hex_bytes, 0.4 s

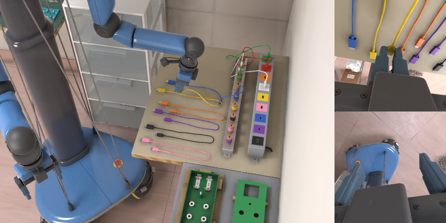R -407 1166 674, 0 100 0, -79 0 -62, 94. L 2 1314 1179, -25 97 4, -17 -1 -99, 11. Base. Camera 1387, -3 78 63, 100 3 0

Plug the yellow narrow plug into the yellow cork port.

800800800800800800000B2B8B75847FACE5842FF1800800800
